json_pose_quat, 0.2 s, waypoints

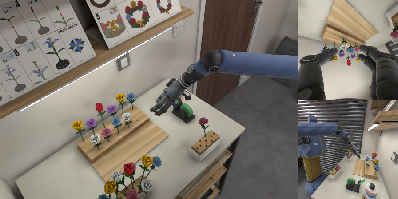R 902 -27 256, 33 56 -76, -72 67 19, 63, tips 0 -43 176, 15 42 178, -15 42 178. Base. Camera 176 380 1156, 62 -31 -72, -50 -86 -6
{"arm": {"position": [0.902, -0.027, 0.256], "rotation": [0.273, -0.346, 0.871, 0.216], "gripper": 0.063, "thumb": [0.000, -0.043, 0.176], "index": [0.015, 0.042, 0.178], "middle": [-0.015, 0.042, 0.178]}, "base": [0.000, 0.000, 0.000]}

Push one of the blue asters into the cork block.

{"arm": {"position": [0.928, 0.017, 0.256], "rotation": [0.257, -0.368, 0.874, 0.187], "thumb": [0.000, -0.044, 0.177]}}
